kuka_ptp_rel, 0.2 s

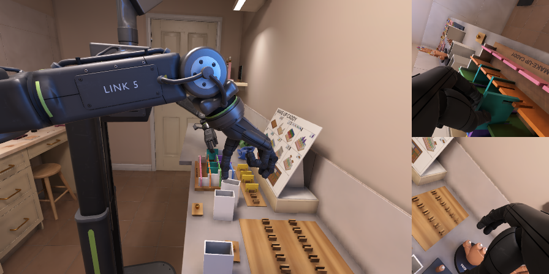R joints 106 127 -97 131 84 -64 5, 302 -469 322, 0 0 -100, 100 0 0, 65, tips 13 1 105, 20 78 106, 5 78 105, -8 34 56, -18 33 50. L joints 50 61 -81 111 95 -39 -83, 412 152 115, 34 -13 -93, 31 95 -1, 0, tips 11 -33 104, 17 -45 105, 5 -44 105, -8 -36 47, -18 -35 43. Torso joints 933. Base. Camera 146 -783 497, 23 93 -30, 97 -22 4

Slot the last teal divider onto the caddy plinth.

R: GRIP(65.0)
L: PTP_REL {A1 -0.50, A2 -0.41, A3 -0.06, A4 -0.81, A5 0.15, A6 0.32, A7 -0.76}
L: GRIP(0.5)
